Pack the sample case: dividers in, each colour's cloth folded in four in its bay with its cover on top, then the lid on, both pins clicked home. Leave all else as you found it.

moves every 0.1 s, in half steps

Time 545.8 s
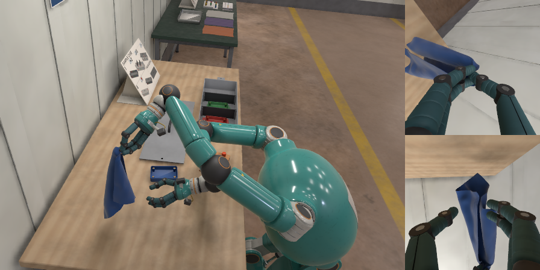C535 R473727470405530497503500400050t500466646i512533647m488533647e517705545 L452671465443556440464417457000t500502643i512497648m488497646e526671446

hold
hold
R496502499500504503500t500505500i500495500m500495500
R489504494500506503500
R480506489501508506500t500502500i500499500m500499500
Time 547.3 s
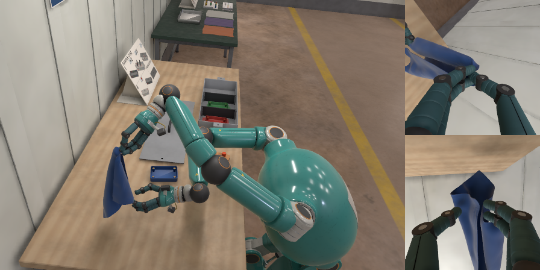C535 R459731467403524506494500400038t500472645i512527646m488527646e518709539 L452671465443556440464417457000t500502643i512497648m488497646e526671446

hold
hold
hold
hold
hold
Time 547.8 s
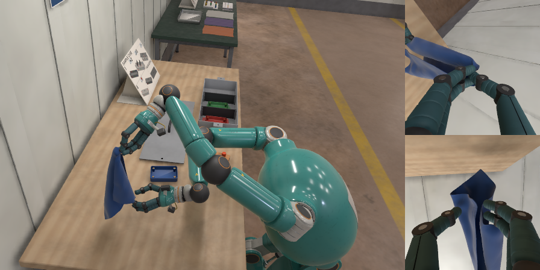C535 R459731468403524505494500400038t500472645i512527646m488527646e518709539 L451671465443556440464417457000t500502643i512497648m488497646e526671446

hold
hold
hold
hold
hold
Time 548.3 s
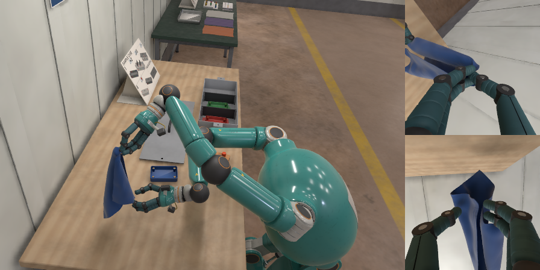C535 R459731468403524505494500400038t500472645i512527646m488527646e518709539 L451671465443556440464417457000t500502643i512497648m488497646e526671446

hold
hold
hold
hold
hold
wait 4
